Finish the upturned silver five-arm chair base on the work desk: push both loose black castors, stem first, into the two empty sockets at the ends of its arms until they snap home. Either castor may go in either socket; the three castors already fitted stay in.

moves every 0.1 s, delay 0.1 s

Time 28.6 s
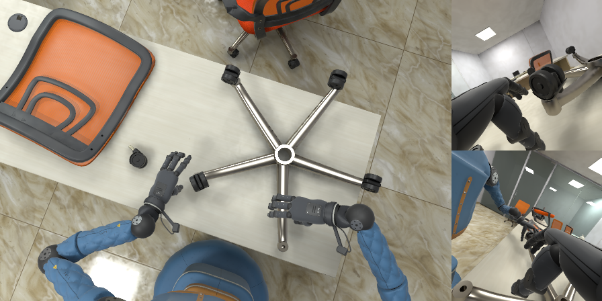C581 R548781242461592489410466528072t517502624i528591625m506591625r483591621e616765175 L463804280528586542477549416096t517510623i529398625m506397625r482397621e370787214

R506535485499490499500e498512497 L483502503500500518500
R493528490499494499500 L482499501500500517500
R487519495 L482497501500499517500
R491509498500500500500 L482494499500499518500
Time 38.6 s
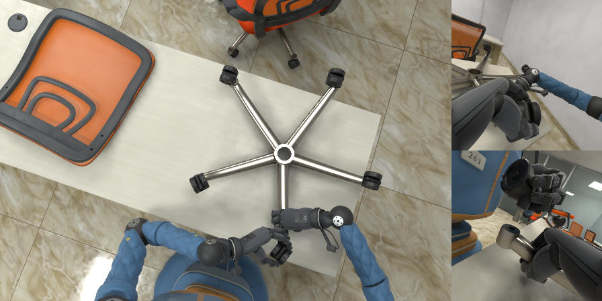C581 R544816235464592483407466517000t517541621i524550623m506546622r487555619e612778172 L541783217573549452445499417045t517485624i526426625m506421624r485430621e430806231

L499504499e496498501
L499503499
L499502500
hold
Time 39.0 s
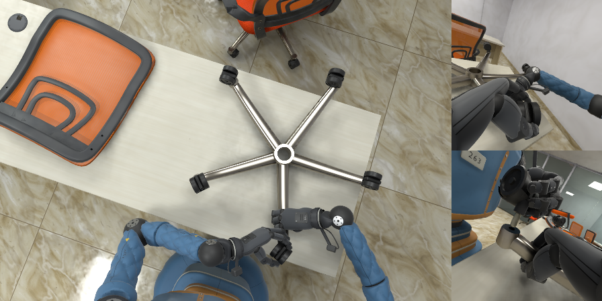C581 R544816235464592483407466517000t517541621i524550623m506546622r487555619e612778172 L542785217572549452445499417045t517485624i526426625m506421624r485430621e429806231

hold
hold
L499500499
L498501499
L498501499
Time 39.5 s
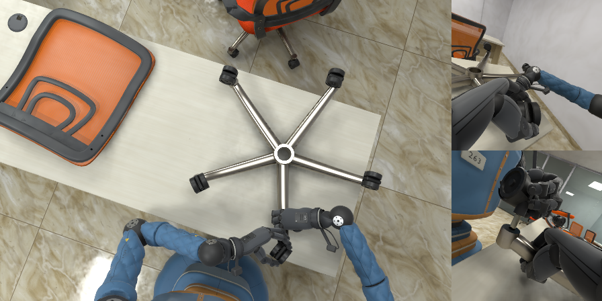C581 R544816235464592483407466517000t517541621i524550623m506546622r487555619e612778172 L541785217572549452445499417045t517485624i526426625m506421624r485430621e429806230

L498501499
L498501499
Lt505462489i498523494r500501500
L497500500
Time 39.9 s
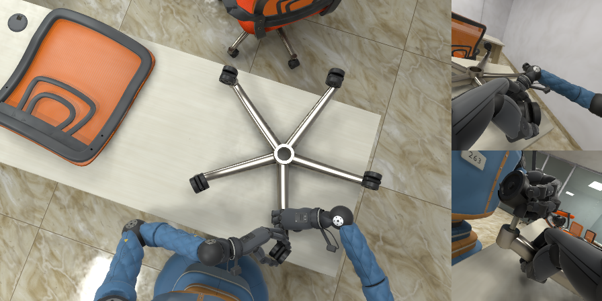C581 R544816235464592483407466517000t516541621i524550623m506546622r487555619e612778172 L541786217573549452445499417045t517485624i526426625m506421624r485430621e428807230

L496500500
L496500499
L497499499
L497499499500500501500
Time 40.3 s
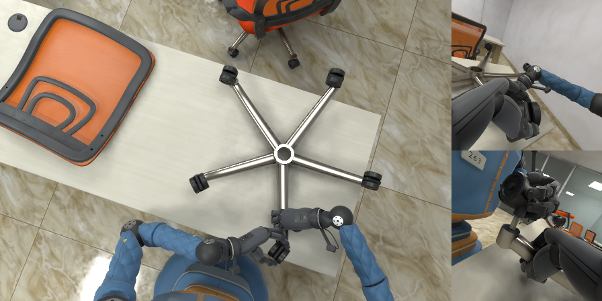C581 R544816235464592483407466517000t516541621i524550623m506546622r487555619e612778172 L540786217573549452445500417045t517485624i526426625m506421625r485430622e427807230

L497499499500500503500
L500499499500500507500
L504498499500500510500
Rt503523490 L507498499500500512500
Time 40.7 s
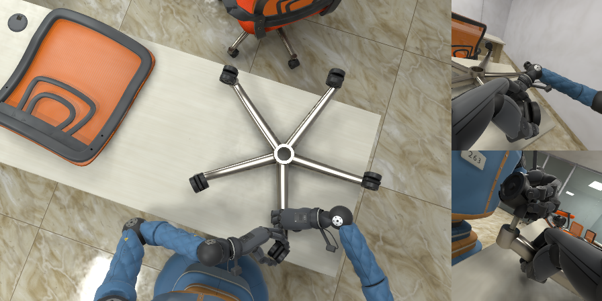C581 R544816235464592483407467517000t517541621i524550623m506546622r487555619e612778172 L541786217569554452445496417045t517485624i526426625m506420625r485429622e431804233

L507499499499500512500
L507500499499500512500
L507501499500500511500
L506501499500500509500
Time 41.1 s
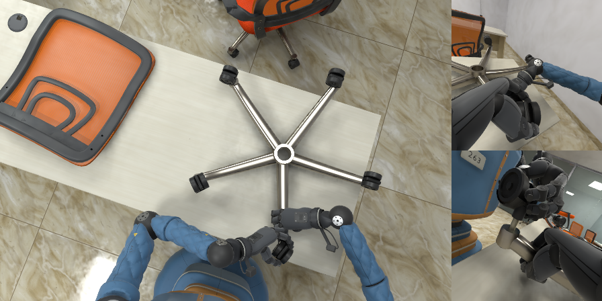C581 R544816235464592483407467517000t516541621i524550623m506546622r487555619e612778172 L544786217560564452446487417045t517485624i526426625m506420625r485430622e439800236

L504500499500500506500
L500500499500500501500
L497501499500500497500
L496502499500500496500
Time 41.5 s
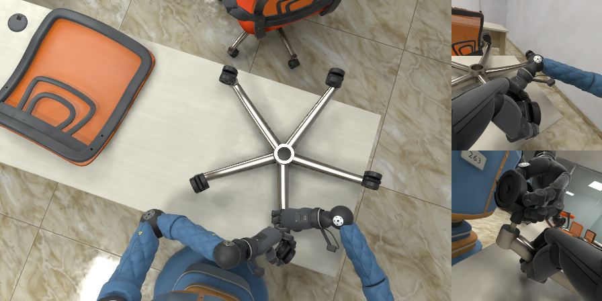C581 R544816235464592483407466517000t516541621i524549623m506545622r487555619e612778172 L545787217557566451447485417045t517485624i526426625m506421625r485430622e443798237

L497502499500500497500
L498502500499500499500
L499502501498500500500
L500502500499500502500
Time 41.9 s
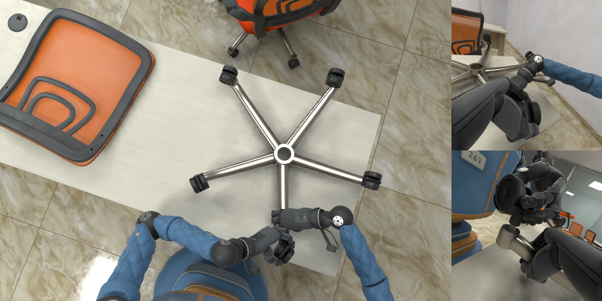C581 R544816235464592483407466517000t516541621i524549623m506546622r487555619e612778172 L544788217559564451446485417045t518485624i526426625m506421624r485430622e440800236

L500504499501500503500
L499505498502500501500
L498504498502500499500
hold
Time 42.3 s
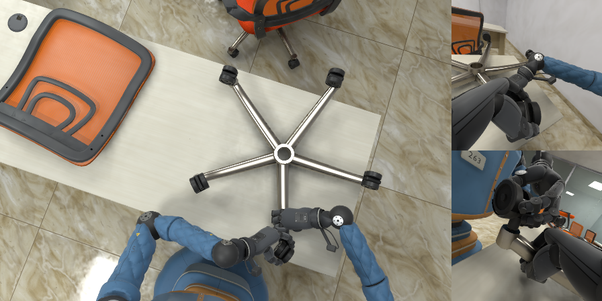C581 R544816235464592483407466517000t516541621i524549623m506545622r487555619e612778172 L544790217558566452446487417045t518485624i526426625m506421624r485430622e440800236

Ri498479488
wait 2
R499496499 L499502500498500501500
R499494499 L500503501
R499492499 L500505501497499502500
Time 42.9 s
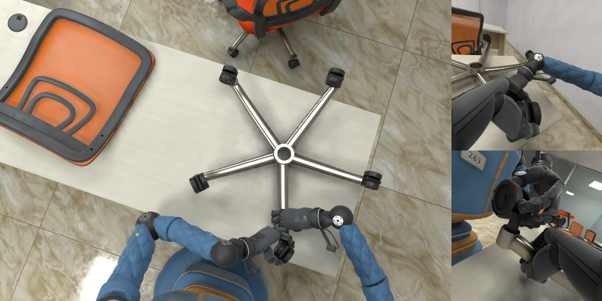C581 R544816235464592483407467517000t516541621i524549623m506545622r487555619e612778172 L545790217558565451446486417045t518486624i526426625m506421624r485431621e440800236

R498490499 L501508502496499503500
R498488498 L501511503495500504500
R497486498t505528486i499484492 L500513504495500504500t502461489i498521494m500511498r500501499
R497486498 L501514503496499505500
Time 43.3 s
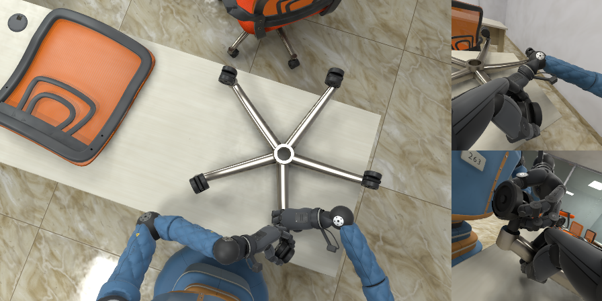C581 R544816235464591482407466517000t516540621i524548623m506545622r487555619e612778172 L545791218557563447446481418046t518489624i526430625m506424623r486432621e441800236

R497485499 L501513503498499506500r500502500
L500513501501499505500r500503500
R497484500 L498514499503499503500e496501500
L496515498503499500500r500499500
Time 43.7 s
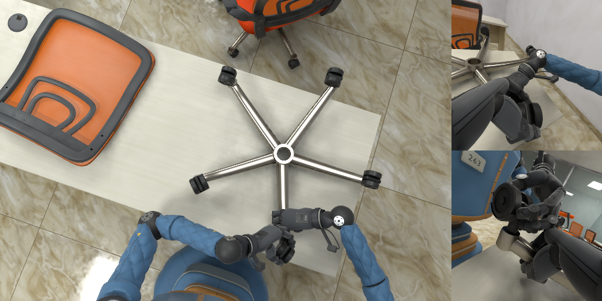C581 R545816235463591482408466517000t516540621i524549623m506545622r487555619e612778172 L546791218555565449446481418046t518490624i526431624m506424623r486433621e442799236

R498483501 L495515499501499498500
R498483501 L496514500499499500500
R498482501 L498513502497499503500r500501500
hold
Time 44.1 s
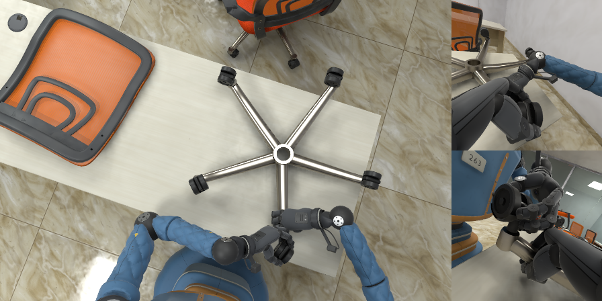C581 R544816234463591482408466517000t516540621i524549623m506545622r487555619e612778172 L545792218558563448445483418046t519490624i526430624m506424623r486432620e439801236

hold
hold
R498486501 L499508501499499505500
R498489501 L499502501499499506500
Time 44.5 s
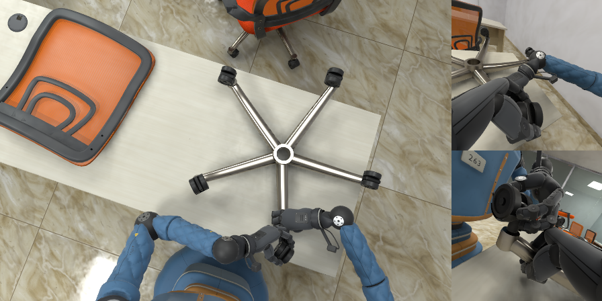C581 R544816234463591482408466517000t516540621i524549623m506545622r487555619e612778172 L545792218557563448445483418046t519489624i526430624m506424623r486432620e439800236

R499492501 L500497500499499505500
R499496501 L500494499500499503500
R500498501 L498493499500499500500
R500501500 L497493499499499497500r500499500
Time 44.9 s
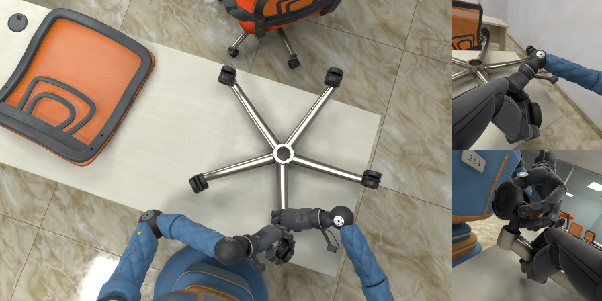C581 R544815235462591483408465517000t516541621i524549623m506545622r487555619e612778172 L545790218554567449447480418046t517488624i526429625m506422624r486433621e443798238

L497495499500500496500
L498496498502501496500t505462490i498522494m500513497r500502499
L498497497504501498500i498522493r500504499
L499497497504500499500
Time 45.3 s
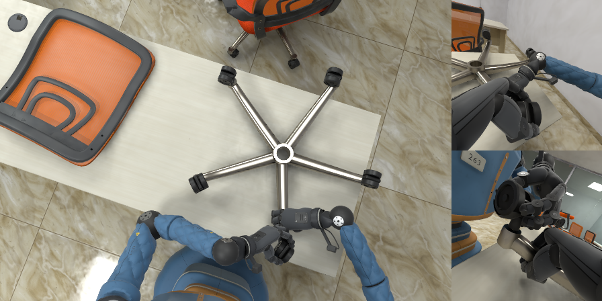C581 R544815235463592483407466517000t516542621i524550623m506546622r487555619e612778172 L545789218557565450447484417046t518486624i526427625m506421625r486432620e441799237

L499496498501500500500
L499496499499500500500
L499496499499500500500i498524493r500502500
hold
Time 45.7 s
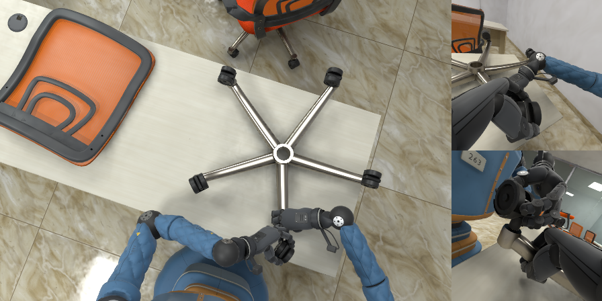C581 R544815235463592483407466517000t516542621i524550623m506546622r487555619e612778172 L545789218557565450447483417046t518486624i526427625m506421625r486432621e441799237

R500502500
Lr500501500
Rt503520491i499486493m500495497 L499498499t502471494i498518495m500510497r500500499
Rt501507498i500495498m500498499 L499500499t501490499i499506499m500504499r500501500
R500503500t500499500i500501500m500501500r500501500 L499503498t500501500i500499500m500499500r500499500
Rt500499500i500501500m500501500r500502500 L499504499501500499500t500501500i500499500m500499500
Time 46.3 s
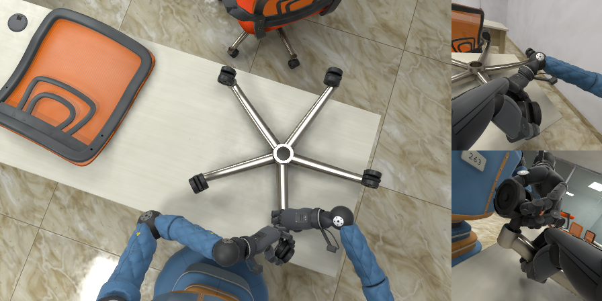C581 R544816235464592484407466516000t517541621i524551624m506546623r487555619e612778172 L545789218557565450447483417048t518487624i526426625m506420624r485431621e441799237

R499502500t500499500i500501500m500502500r500503500 L498504499t500501500i500499500m500498500r500498500
R499501499t499498500i500502500m500503500r500503500 L498503500t500501500i500498500m500498500r500497500
Rt499494500i501507500m500508501r499506501 L498502500t500505499i501493499m500495500r499493500
Rt499484502i501514500m500516502r499511501 L499502500t499509499i501487499m500490500r499483500
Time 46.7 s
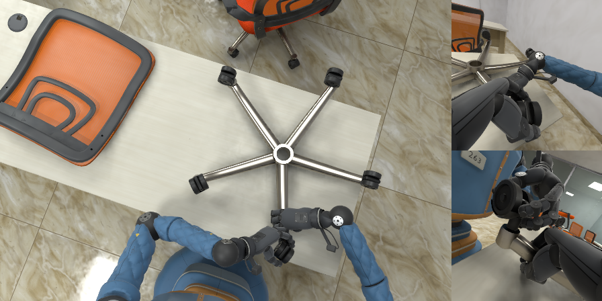C581 R544817235463592483407466517000t517538621i524554624m506549623r486558619e612779172 L545791217558565450447484417053t518490624i526423625m506418625r485429621e440800236

R499500499t500479502i502519500m500519501r498517502 Lt499511500i501485500m500486500r498481500
Rt500479502i502519501m500520501r498519501 L499501499t499512500i501484500m500484500r498481500
Rt500480500i502522500m500519500r499515501 Lt500512500i501488501m500485500r498482500
R499499498t500481500i502525499m500518501r499516501 Lm500491500r498483498
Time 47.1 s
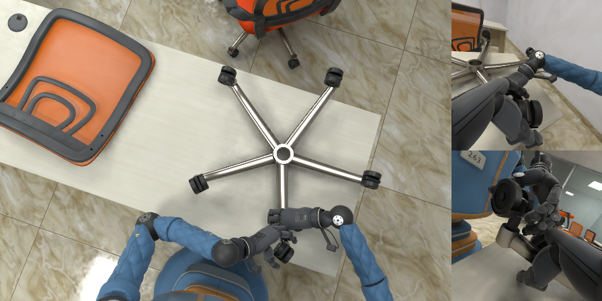C581 R544817235463591483407466517035t517519623i526573624m506569624r485575621e612779172 L545792217558565450447484417080t517502623i528406625m506403625r484412622e440801235

Rt500478500i502522498m500515500r499513500 L499501502i500496500m500497500r498482497
R499501497t500477499i501515498m500510500r499507499 Lr498483496
Rt499477498r500501499 Lm500502500
R501502496t498477497i500502500 L499502504r499489496
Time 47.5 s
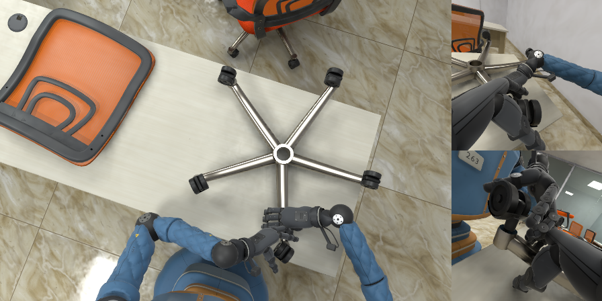C581 R544816236463591482408466518069t518509625i528599623m506589625r483592621e611778173 L544791217558565451447485417096t517510623i529398625m506395625r482397622e440801235

R504494497t497478496i500498501 L495496507
R508485499t497480495i500496501 L490488512m500501500e492491511
R511473501t498496498i499494501 L485480517r499492496e489486515
R513465501t500511502i499494501 L481474519r499492496
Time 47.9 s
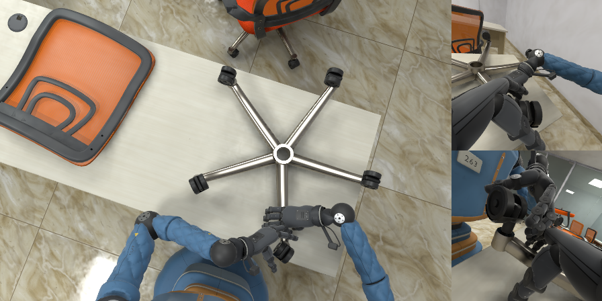C581 R546813237464592481407468518092t517487622i528599624m506591625r483591621e612777174 L543789218557565450446485418096t517510623i529397625m506396625r482395621e439799237

R513461499t501515502i499494500 L479470518
R512457496t501512502i500496500 L480467515
R511454492t500507501e510480496 L482462509
R511453489t500503500e511477495 L484457503r500498499
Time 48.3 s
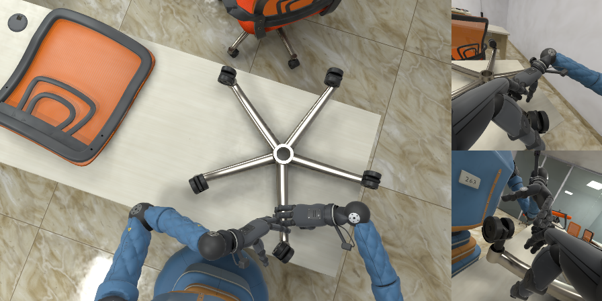C581 R552795237464592482407467517074t517500624i528590624m506591625r483591621e616768173 L534774225558565451447484417096t517510623i529397625m506397625r482390618e437790246

R511455488 L485457501r501507502
R510458489 L485460500r501508503
R507465491 L488467500
R504474493 L491476500
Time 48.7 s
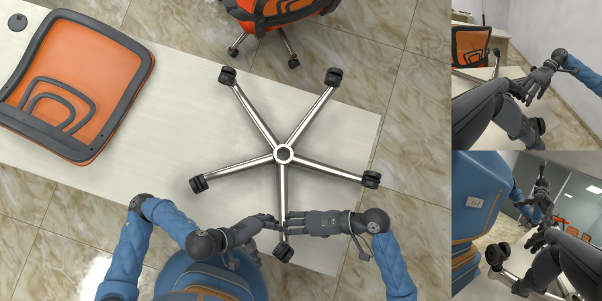C581 R557776233464592483407466517072t517502623i528590624m506591625r483591621e620760170 L528757226558565451447484417096t517510623i529397625m506397625r482395620e440779252

R502486496 L495487500
Lr500501500
hold
R499499499 L499499499
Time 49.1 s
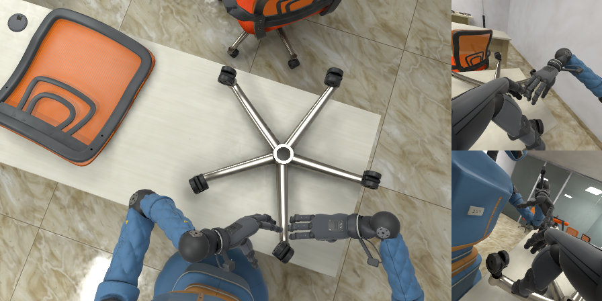C581 R558772231464592483407466517072t517502623i528590624m506591625r483591621e620759170 L527752226557565451447484417096t517510623i529397625m506397625r482397621e441777253

hold
hold
hold
hold
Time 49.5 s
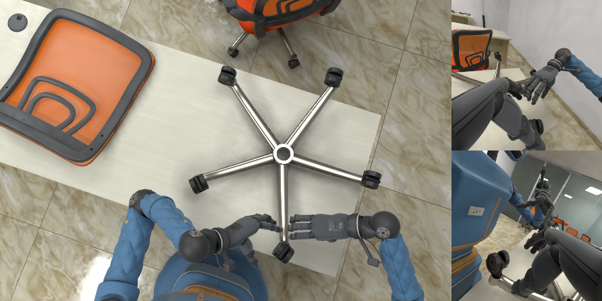C581 R558772231464592483407466517072t517502623i528590624m506591625r483591621e620759170 L527752226557565451447484417096t517510623i529397625m506397625r482397621e441777253

hold
hold
hold
hold
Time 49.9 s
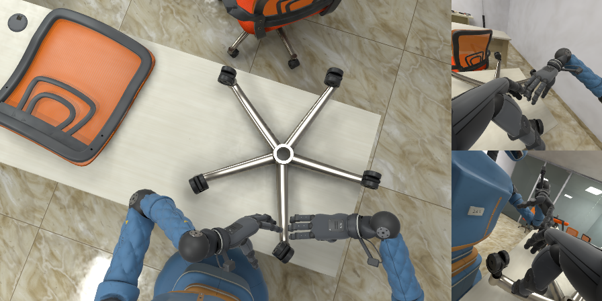C581 R558772231464592483407466517072t517502623i528590624m506591625r483591621e620759170 L527752226557565451447484417096t517510623i529397625m506397625r482397621e441777253

done
